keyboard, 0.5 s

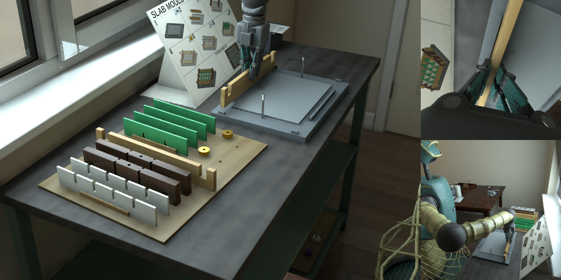R 118 675 1496, -2 100 -3, 87 0 -49, 12. Camera 754, 0 52 85, 100 0 0

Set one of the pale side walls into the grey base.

> f8 i1 l1 x11
